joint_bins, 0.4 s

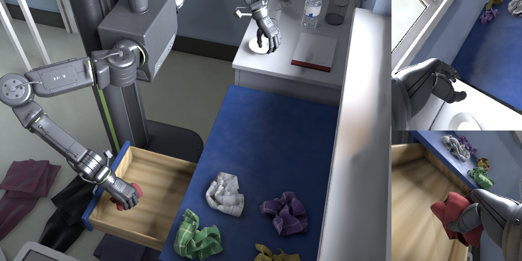R joints 80 143 -123 129 80 -18 -15, 166 -473 105, 0 0 -100, 100 -7 0, 21, tips 14 17 105, 18 51 106, 3 49 106, -11 44 103, -23 44 92. L joints 130 61 -125 129 81 -49 42, 455 169 308, 0 -1 -100, -87 50 0, 31, tips 12 -17 104, 17 -61 106, 3 -61 105, -10 -62 102, -23 -64 92. Torso joints 564. Base. Camera 606 -992 1217, -23 60 -77, 95 32 -3

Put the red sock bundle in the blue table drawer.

135 111 87 107 83 162 158 19 128 128 128 128 128 128 128 128 128 128 128 128 128 128 128 128 128 128 128 128 128 128 100 128 128 128 128 128 128 128 128 128 128 128 128 128 128 128 128 128 128 128
